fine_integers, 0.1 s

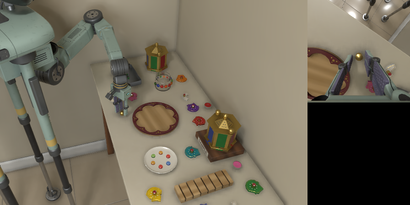R 436 -236 813, 0 0 -100, -7 100 0, 33. Base. Camera -213 -1068 1775, 54 52 -66, 70 -71 2
43614,-23567,81308,1111,-31351,-71,3349,0,0,0

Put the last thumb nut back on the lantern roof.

43595,-23534,80891,1067,-31385,-34,3349,1,4,2
